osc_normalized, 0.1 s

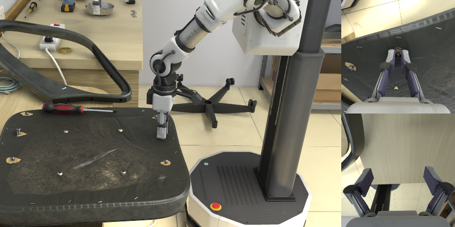R 679 -247 240, 0 0 -100, 0 -100 0, 96. L 437 465 95, 0 1 -100, 24 97 1, 12. Camera 516 1561 767, -8 -87 -49, -100 6 5

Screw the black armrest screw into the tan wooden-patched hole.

[0.000, 0.000, 0.000, 0.000, 0.000, 0.000, -1.00, 0.000, 0.000, 0.000, -0.005, -0.004, -0.006, 0.83]
